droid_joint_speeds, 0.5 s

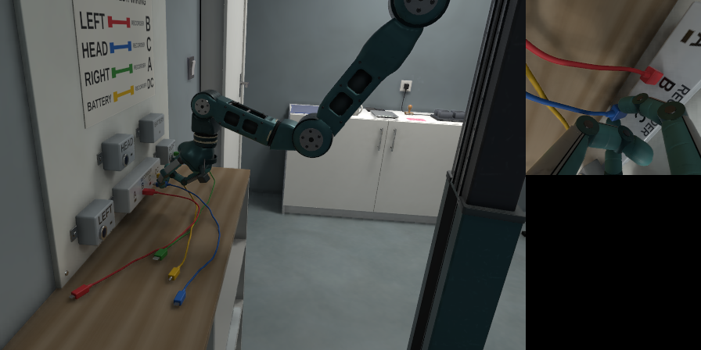R joints -3 25 83 0 -105 -9, 619 45 61, 67 14 -73, 71 15 68, 25, tips 0 30 106, 14 8 149, -15 9 150. Torso joints 792. Base. Camera 128 901 455, 25 -91 -35, -96 -28 6

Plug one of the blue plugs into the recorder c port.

[-0.01, 0.05, -0.11, 0.00, 0.11, -0.01, 0.93, 0.000, 0.000, 0.000, 0.000, 0.000, 0.000, 0.000, 0.000, 0.000, 0.000, 0.000, 0.000, 0.000]
